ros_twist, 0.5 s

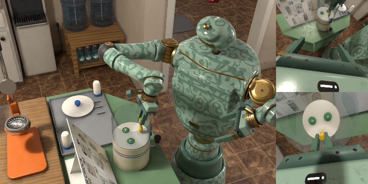R 411 -126 232, 22 -12 -97, -50 -86 -1, 16. L 333 200 338, 26 -70 -66, -94 -35 0, 110. Base. Camera 1227 512 1266, -59 -48 -65, -64 77 2

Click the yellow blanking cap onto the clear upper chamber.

right_twist: {linear: {x: 0.001, y: 0.001, z: -0.024}, angular: {x: 0.00, y: 0.00, z: 0.00}}
right_gripper: {position: 0.000}
left_twist: {linear: {x: 0.000, y: 0.000, z: 0.000}, angular: {x: 0.00, y: 0.00, z: 0.00}}
left_gripper: {position: 0.110}
cmd_vel: {linear: {x: 0.000, y: 0.000}, angular: {z: 0.000}}
